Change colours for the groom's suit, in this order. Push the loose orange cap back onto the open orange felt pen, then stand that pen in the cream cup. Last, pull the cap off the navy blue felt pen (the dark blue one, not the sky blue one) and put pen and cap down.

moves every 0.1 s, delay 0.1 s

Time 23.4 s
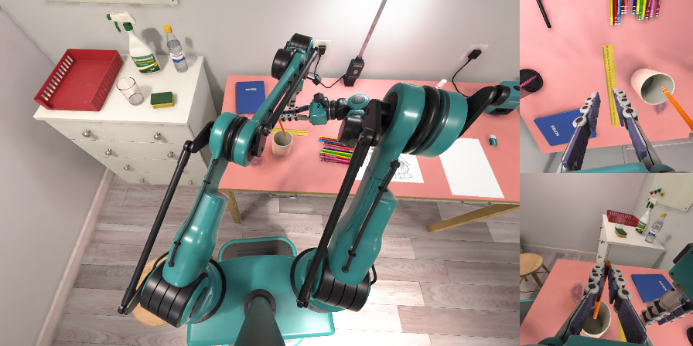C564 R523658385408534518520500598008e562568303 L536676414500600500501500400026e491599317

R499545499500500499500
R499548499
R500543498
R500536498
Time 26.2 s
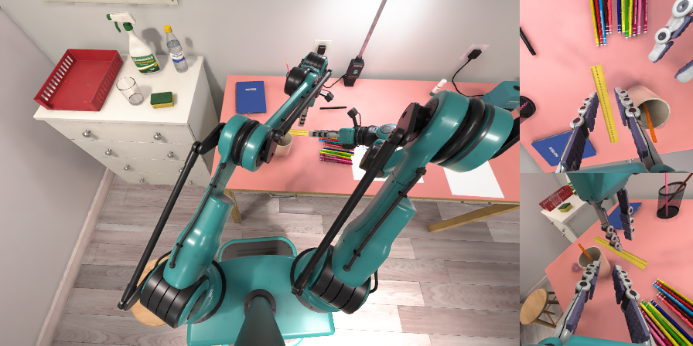C564 R561678379432556547573553542026e574567297 L550686403500600500490500400032e498597313

R539505494476537505500 L540536465500508500500
R539505494481539507500 L530538473499507500500
R539505494485541509500 L520537482
R538505494488542509500 L510530490499503499500
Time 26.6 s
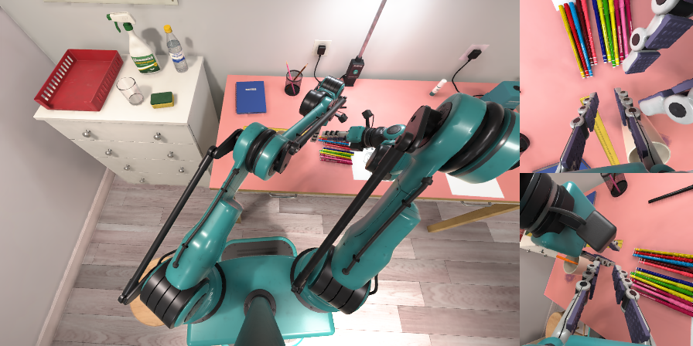C564 R574680378449568553577563493026e573563291 L564698391499600500481500402032e505601309

R538505494489543510500 L504521496500501499500
R538505493489543510500 L501511498
R538505493490543510500
R538505493490543509500
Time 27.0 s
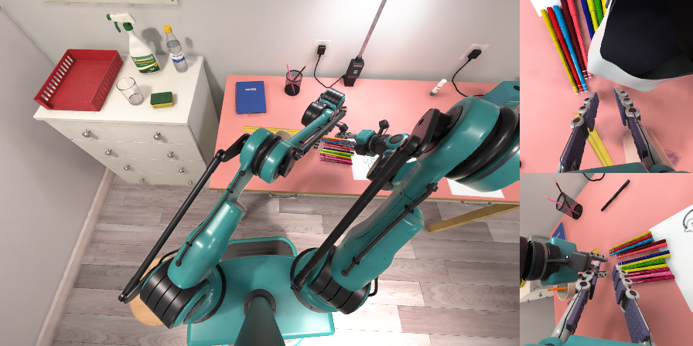C564 R587682376470571563556567451026e573561288 L567707389500600500478500402032e507605310

R537505493490542509500
R533504494491538508500
R529503495493532507500
R521502496495524505500
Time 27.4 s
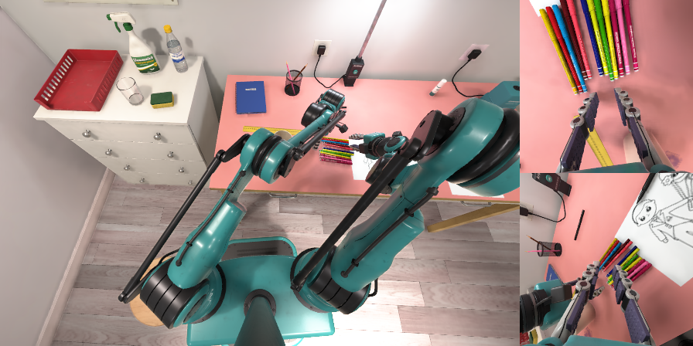C564 R600685374492577564518564425026e571560286 L567708389500600500478500402032e508606310

R514501496496516503500
R507499497498509502500
hold
R500498499
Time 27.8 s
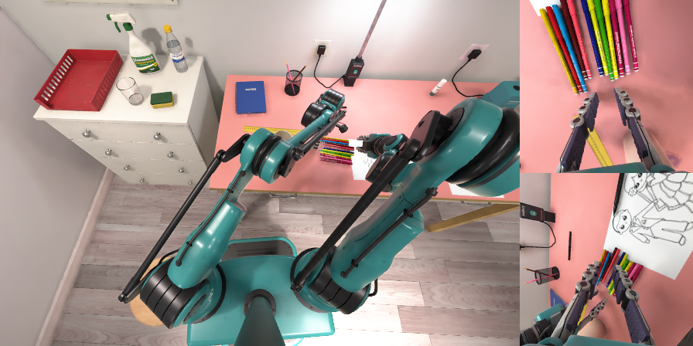C564 R606686373502580560498560420026e571560286 L567708389500600500478500402032e507606310

hold
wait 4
R498499499
hold
hold
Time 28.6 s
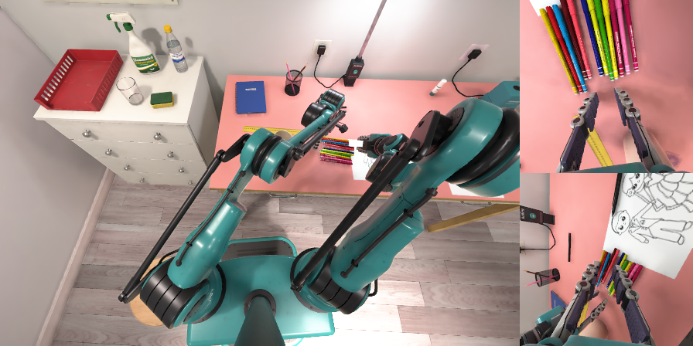C564 R606686373503580560496560420026e571560286 L567708389500600500478500402032e507606310

hold
L499503498500500500483
L500507498
L504509497
L510507496
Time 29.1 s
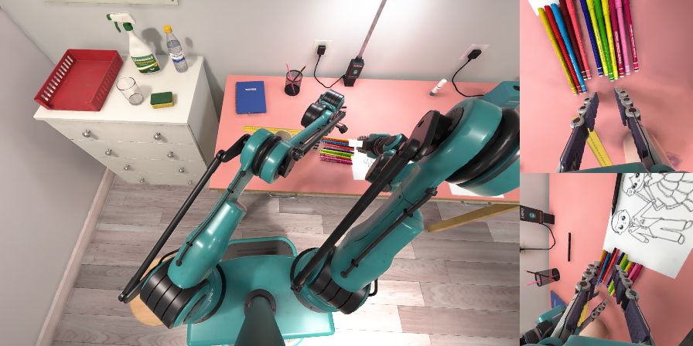C564 R606686373503580560496560420026e571560286 L567709389500600500478500402032e508606310

L514503495500499500500
L516500495
L516499496
L516498496
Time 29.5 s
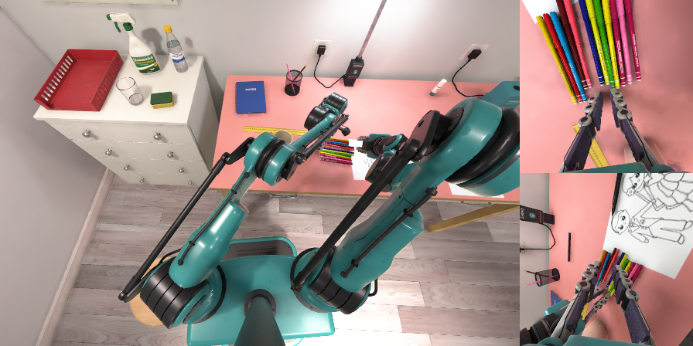C564 R606686373503580560496560420026e571560286 L571711388500600500479500402015e510609310

L515498496
L512498496
L507498497
hold
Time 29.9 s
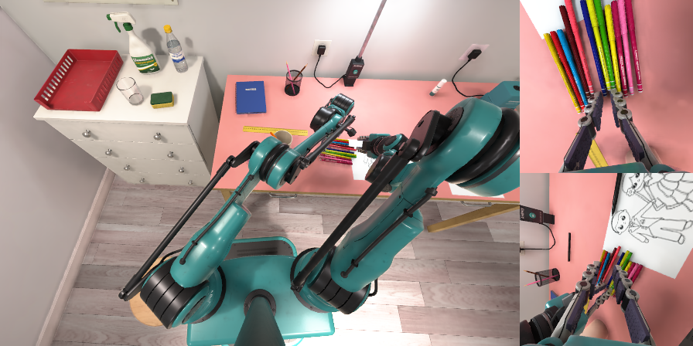C564 R606686373503580560496560420026e571560286 L576711387500600500479500402015e512613310

L500498499
L499498499500500500485
hold
hold
